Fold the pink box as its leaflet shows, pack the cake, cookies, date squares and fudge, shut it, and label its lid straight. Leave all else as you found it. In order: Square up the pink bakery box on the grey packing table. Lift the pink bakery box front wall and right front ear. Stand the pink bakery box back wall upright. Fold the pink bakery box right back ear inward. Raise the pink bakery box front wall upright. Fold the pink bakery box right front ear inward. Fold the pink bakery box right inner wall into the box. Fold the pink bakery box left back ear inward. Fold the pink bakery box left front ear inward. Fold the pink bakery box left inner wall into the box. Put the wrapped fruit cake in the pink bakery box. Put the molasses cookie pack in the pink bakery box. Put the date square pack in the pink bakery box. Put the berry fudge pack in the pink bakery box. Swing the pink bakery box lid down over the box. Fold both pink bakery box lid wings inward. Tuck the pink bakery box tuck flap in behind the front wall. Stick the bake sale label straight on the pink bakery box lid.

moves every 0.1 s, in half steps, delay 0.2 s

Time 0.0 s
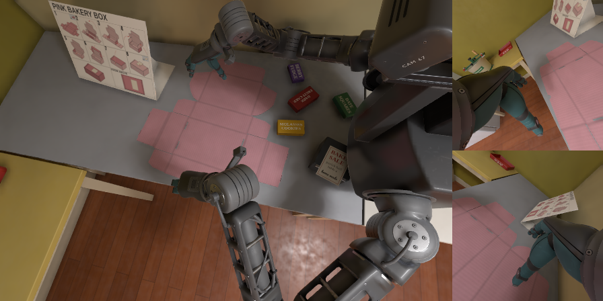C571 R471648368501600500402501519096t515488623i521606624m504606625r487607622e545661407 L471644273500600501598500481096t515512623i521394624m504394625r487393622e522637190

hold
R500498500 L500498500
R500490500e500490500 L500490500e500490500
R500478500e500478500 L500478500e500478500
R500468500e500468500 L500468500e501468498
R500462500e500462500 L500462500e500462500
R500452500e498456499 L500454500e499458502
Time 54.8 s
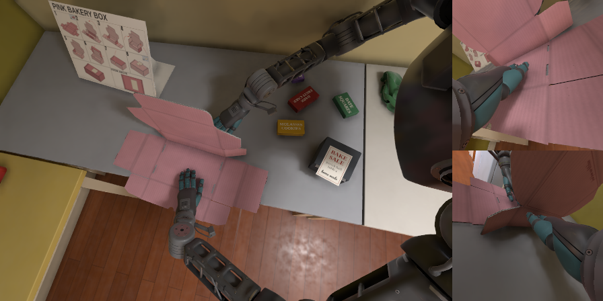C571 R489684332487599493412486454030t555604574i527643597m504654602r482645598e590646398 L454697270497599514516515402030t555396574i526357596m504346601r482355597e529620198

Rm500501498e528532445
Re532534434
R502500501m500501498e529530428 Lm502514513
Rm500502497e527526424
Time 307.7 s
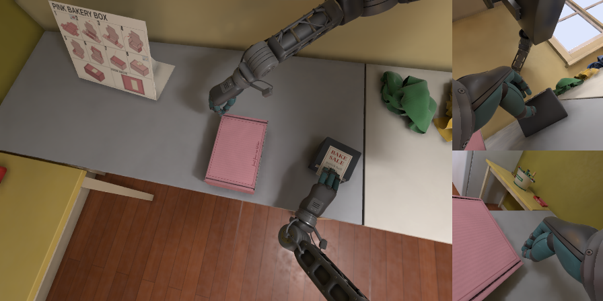C571 R482660340483598495406483470000t515541624i521551626m504550625r488551621e591605394 L569672282546550574474587457026t515474625i521434626m504432626r487434622e576608189

Lt500494500i500506500m500506500r500506500
Lt500495500i500506500m500506500r500506500
Lt500494500i500506500m500506500r500506500
Lt500494499i500502499m500506499r500506500
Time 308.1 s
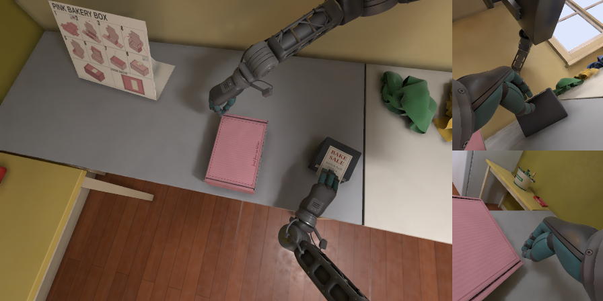C571 R482660340483598495406483470000t515541624i521551626m504550625r488551621e591605394 L569672282546550574474587457014t515468625i521440626m504438626r487440622e576608189

L500500500t500494499m500501499r500506500
Lt500495500r501501499
Lr501500499
Lt500496500
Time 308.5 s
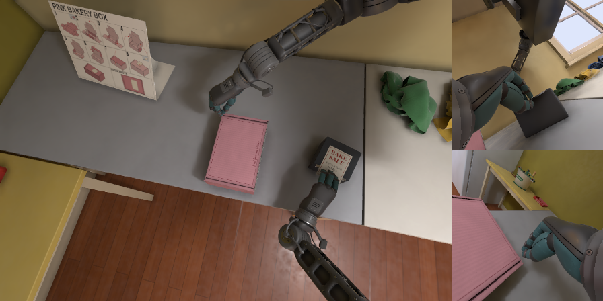C571 R482660340483598495406483470000t515541624i521551626m504550625r488551621e591605394 L569672282546550574474587458004t515461624i521442625m504442625r487445623e576607188

Lt500496498i499503499m500502500r500502499
Lt501490496i499506498m500504499
Lt501485493i499510497m500506498r500504499
hold
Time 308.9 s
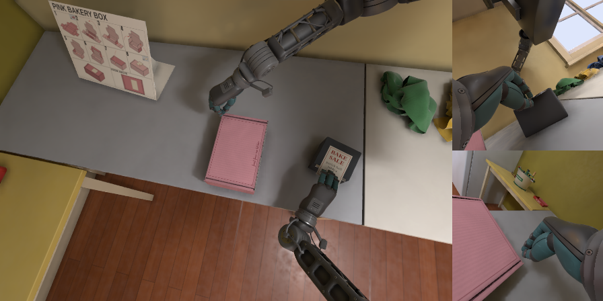C571 R482660340483598495406483470000t515541624i521551626m504550625r488551621e591605394 L569672282546550574474587458002t515459624i521442625m504441625r487444622e576608188

Lt501488495m500506498
Li500509496m500506497r501505498
hold
hold
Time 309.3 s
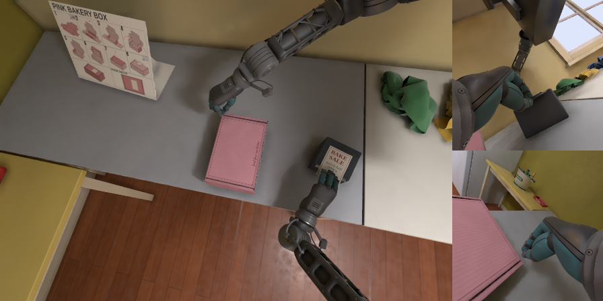C571 R482660340483598495406483470000t515541624i521551626m504550625r488551621e591605394 L569671282546549574474587458000t515456623i521443625m504442625r487445622e576607188

Lr501504499
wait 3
L498490496
L497478495
L495470491
L491464488496500502500
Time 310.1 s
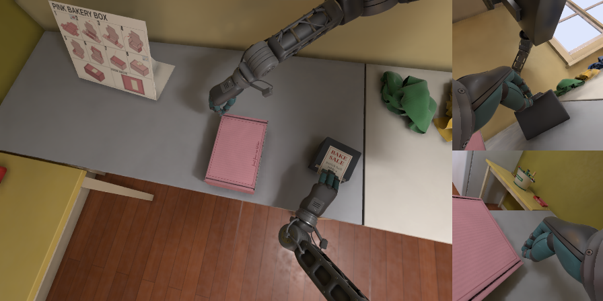C571 R482660340483598495406483470000t515541624i521551626m504550625r488551621e591605394 L569670282546550574474587458000t516456623i521444624m504444624r488446622e576607188

L491458488492500504500
L491452488491500505500
L490450487489500507500
L489450489488498509500
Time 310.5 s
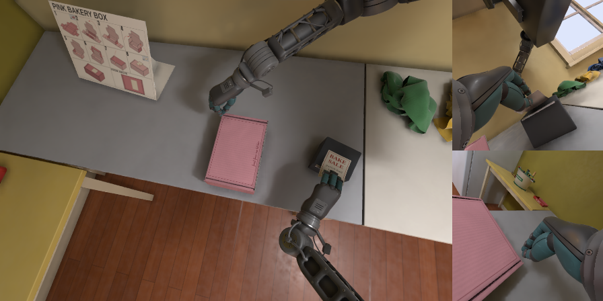C571 R482660340483598495406483470000t515541624i521551626m504550625r488551621e591605394 L567662280545554572472584454000t516456623i521445624m504445624r488449621e576601183

L482450494488490506500
L473454502486480504500
L466468511490472503500
L462482519494466501500
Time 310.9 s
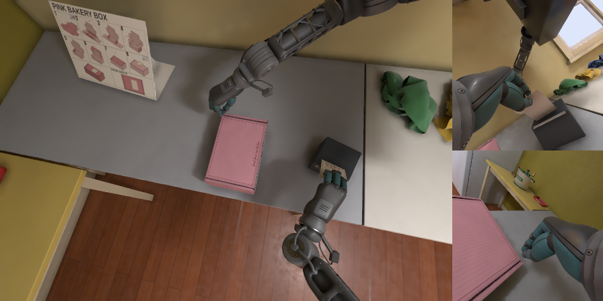C571 R482660340483598495406483470000t515541624i521551626m504550625r488551621e591605394 L563651278538563568471578445000t516456623i521445624m504445624r488449621e578592175

L463490524496462499500
L463492524496462499500
L463494524497462500500
L462492526497462500500
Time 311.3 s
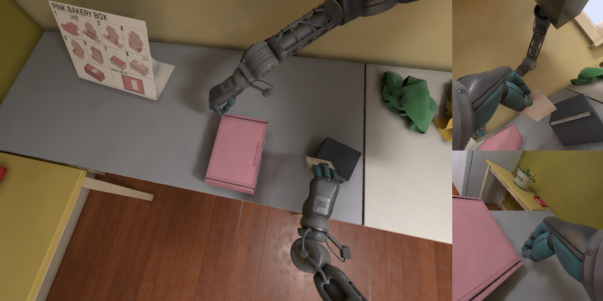C571 R482660340483598495406483470000t515541624i521551626m504550625r488551621e591605394 L555647282520567572486575435000t516456623i521445624m504445624r488449621e582588170

L463492527497462500500
L463492527496462499500t500490496
L463492527496462499500
L463492527497462500500
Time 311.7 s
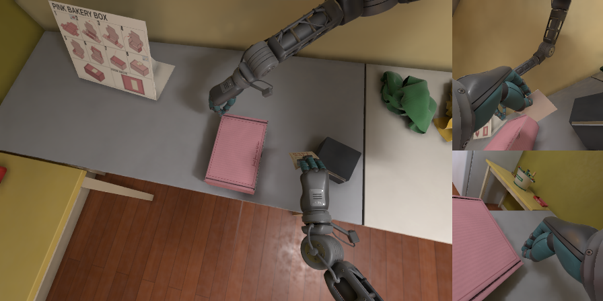C571 R482660340483598495406483470000t515541624i521551626m504550625r488551621e591605394 L544646289497569572508572432000t516456623i521445624m504445624r488449621e586590168

L463494527497462500500
L464494530496462499500
L464492530496462499500
L464492530497462500500
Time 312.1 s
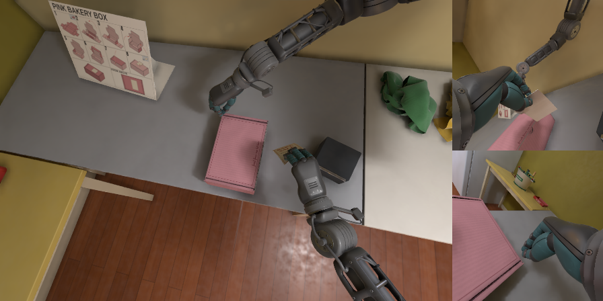C571 R482660340483598495406483470000t515541624i521551626m504550625r488551621e591605394 L536644294479571568526571434000t515456623i521445624m504445624r488449621e589596169

L464492530496462502500
L461494530494462501500
L459492529496462499500
L459492529497462500500
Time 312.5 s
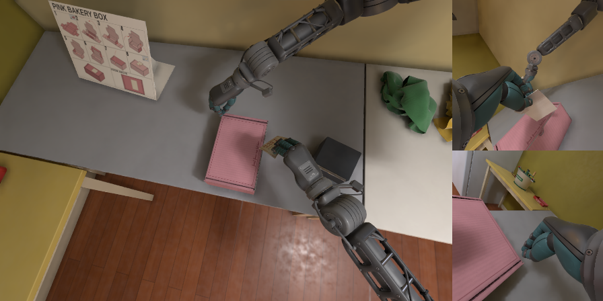C571 R482660340483598495406483470000t515541624i521551626m504550625r488551621e591605394 L528643300462573557544568442000t515456623i521445624m504445624r488449621e602616179

L461492530496460502500
L461492533494460501500
L461490533496462499500
L460490532496462502500e523526623
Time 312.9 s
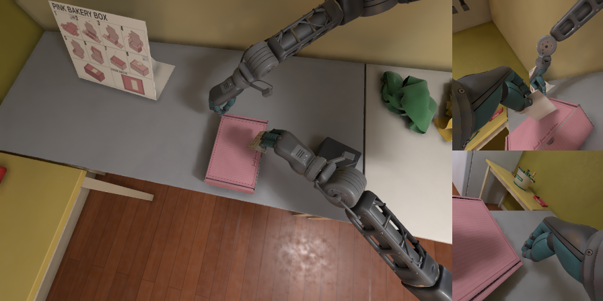C571 R482660340483598495406483470000t515541624i521551626m504550625r488551621e590605394 L517641306447575539562566456000t515456623i521445624m504445624r488449621e617638209

L454496532496462505500e502512606
L446502533498466509500e488504593
L445514528503476515500e477500561
L450522519504490521500e475498529
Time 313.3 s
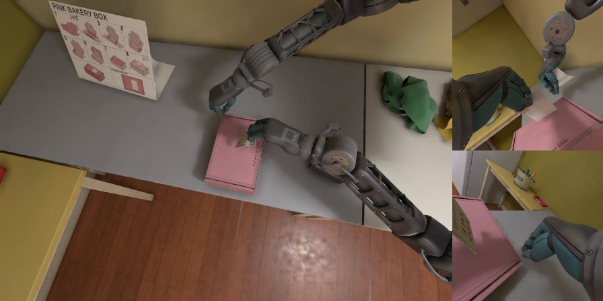C571 R482660340483598495406483470000t515541624i521551626m504550625r488551621e591605394 L508641311439575524570566471000t515456623i521445624m504445624r488449621e619641228

L470518509502498514500e484498510
L489506504e493498502
hold
R500500500
